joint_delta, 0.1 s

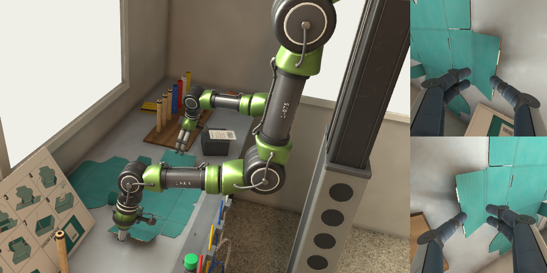R joints 8 -4 86 -14 -73 -94, 456 -240 61, 13 43 -89, -6 90 42, 33, tips 0 -29 147, 12 21 146, -12 21 146. L joints 10 -4 86 -10 -73 -97, 456 234 63, 13 -49 -86, 7 87 -48, 32, tips 0 28 146, 12 -21 147, -12 -21 147. Torso joints 808. Base. Camera 69 1042 920, 19 -84 -51, -96 -27 9

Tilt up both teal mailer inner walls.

R467491540503461523485t500512497i500500500m500500500 L467490541502463526484t500489498i500500499m500500499 B500500500
